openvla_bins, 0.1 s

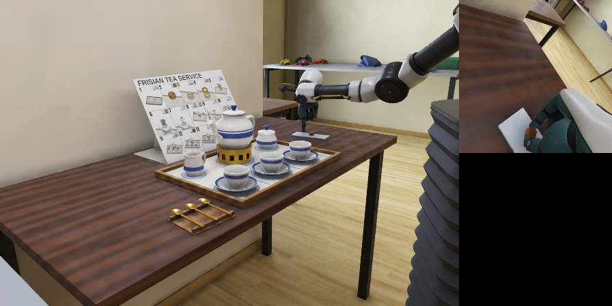R 298 -104 1530, 2 96 29, 14 -29 95, 2, tips 15 35 125, 16 60 126, 6 44 66, -10 41 58, -21 40 53. Base. Camera 396, -2 -95 -30

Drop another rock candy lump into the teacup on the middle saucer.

127 118 123 127 115 124 0 128 128 128 128 128 128 128 128 127 128 128 128 128 129 127 128 128 128
